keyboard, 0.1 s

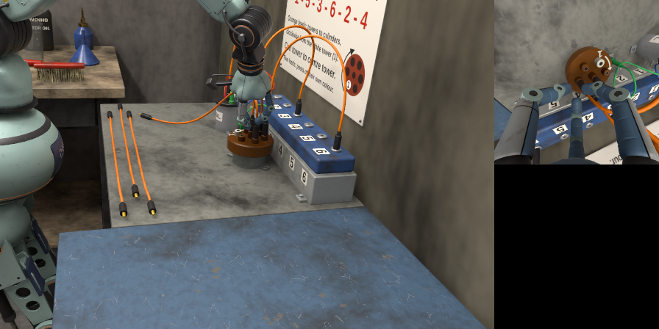R 43 409 1137, 8 94 33, 40 -34 85, 19, tips 0 -18 145, 15 9 145, -15 8 145. Base. Camera 552, 4 42 91, 100 -8 0

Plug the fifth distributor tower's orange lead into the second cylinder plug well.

> a21 r4 s4 i1 q1 j1 z5 thumb 0 -3 1 index 3 2 2 middle -3 2 2
